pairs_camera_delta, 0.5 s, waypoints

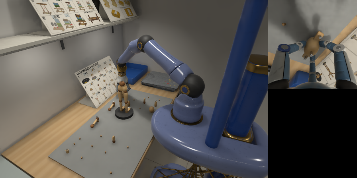R -87 23 1276, 2 87 50, -89 -22 41, 39, tips 0 -28 146, 23 14 146, -23 14 146. Base. Camera 1514, -3 -86 -50

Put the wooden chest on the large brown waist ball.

position x=+3 y=-99 z=-148 rotation rx=+0.8 ry=+29.0 rz=+16.8 grip=-15 thumb thumb_x=+0 thumb_y=+11 thumb_z=-4 index index_x=-11 index_y=-9 index_z=-5 middle middle_x=+11 middle_y=-8 middle_z=-4
